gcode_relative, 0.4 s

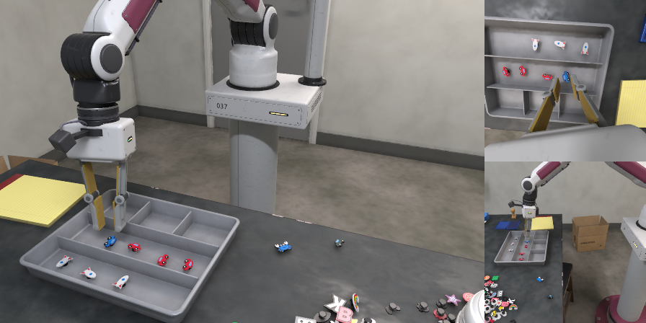R 696 -29 57, 17 5 -99, 27 -96 0, 26. Camera 1122 386 466, -82 -31 -47, -36 93 1

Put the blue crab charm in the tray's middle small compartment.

G91 G1 X-25.6 Y63.9 Z23.7 A-0.8 B1.4 C6.8 S36.6
